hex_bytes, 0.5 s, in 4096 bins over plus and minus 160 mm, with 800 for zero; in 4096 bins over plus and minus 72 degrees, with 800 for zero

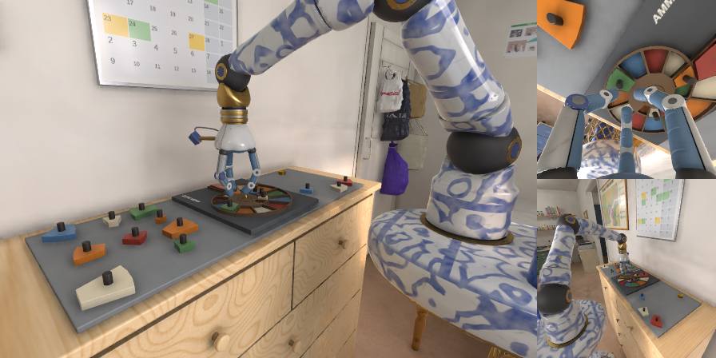R -73 190 606, 1 100 1, 54 -1 84, 26, tips 0 -21 147, 18 10 146, -18 11 147. Base. Camera 266, 0 27 96, 100 -2 0

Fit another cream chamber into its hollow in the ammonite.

5E1D637F48058057F1D41800800800800800800800800800800800800
